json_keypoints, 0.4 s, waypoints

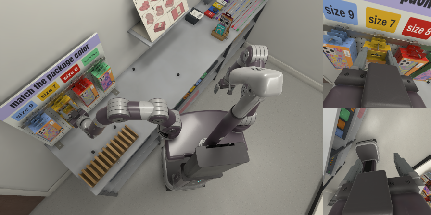R 344 -227 216, 0 0 -100, 0 -100 0, 94. L 217 730 404, 69 70 -17, 71 -70 0, 55. Base. Camera -292 293 1435, 41 -7 -91, -11 -99 2
{"right": {"points": [344.4, -226.9, 335.6, 344.2, -170.0, 215.5, 344.3, -284.0, 215.7]}, "left": {"points": [134.1, 646.0, 424.8, 243.6, 704.1, 403.8, 190.0, 756.7, 404.0]}, "base": [0.0, 0.0, 0.000]}

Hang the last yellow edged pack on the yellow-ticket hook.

{"right": {"points": [344.9, -227.2, 335.4, 344.6, -170.3, 215.3, 344.6, -284.3, 215.4]}, "left": {"points": [140.2, 651.4, 424.4, 249.5, 709.0, 403.4, 198.7, 760.3, 403.6]}, "base": [-0.1, 0.0, 0.000]}
